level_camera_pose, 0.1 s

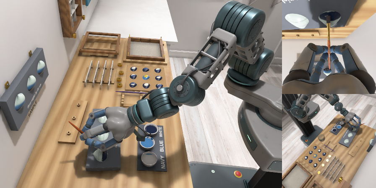R -120 560 448, -83 56 -3, -38 -60 -70, 13, tips 0 -15 157, 15 0 158, 0 17 156, -15 0 157. Base. Camera 670, 5 64 76, 100 -8 0
R470640362417556497462440430013t500500500i500500500m500500500r500500500 B500500500

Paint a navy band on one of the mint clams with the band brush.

R469640366417556497462440430000t500507496i487497493m501491495r511497494
